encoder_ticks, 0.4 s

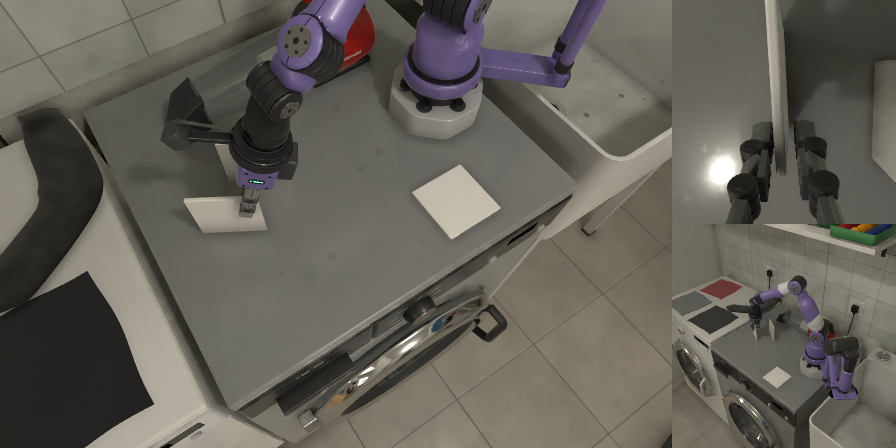R joints 28 22 106 17 39 -144, 290 -222 82, 8 -29 -95, -97 -25 0, 13. Camera 573 -28 615, -45 -12 -88, -22 98 -2
2364,2293,3259,2239,2489,407,13

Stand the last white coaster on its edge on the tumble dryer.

2349,2250,3256,2255,2534,400,13
